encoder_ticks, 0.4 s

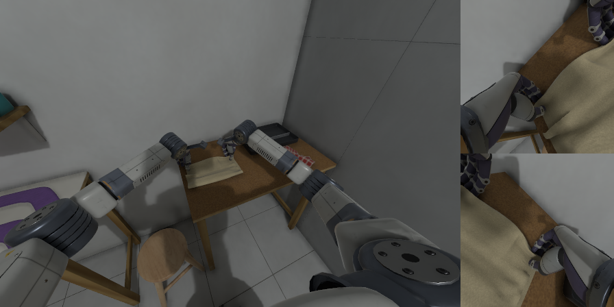R joints 50 36 -38 82 43 -72 18, 680 -266 15, 0 0 -100, 99 14 0, 16, tips 15 28 125, 21 59 125, 4 58 125, -12 57 122, -28 60 109. L joints 73 4 -77 61 43 -66 49, 692 -63 15, 0 -1 -100, -98 21 0, 15, tips 15 -29 125, 21 -59 125, 4 -58 126, -13 -59 122, -27 -61 110. Torso joints 518. Camera 126 -34 521, 71 -31 -63, -40 -92 0
2612,2460,1614,2984,2533,1233,2252,16,15,28,125,21,59,125,4,58,125,-12,57,122,-28,60,109,2883,2089,1171,2743,2541,1301,2602,15,15,-29,125,21,-59,125,4,-58,126,-13,-59,122,-27,-61,110,518

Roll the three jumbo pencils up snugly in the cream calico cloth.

2611,2457,1613,2978,2532,1239,2250,0,15,39,124,21,50,126,4,50,125,-12,47,121,-27,52,109,2880,2086,1169,2734,2540,1306,2601,0,15,-39,124,21,-51,125,4,-49,126,-13,-50,122,-28,-51,109,517
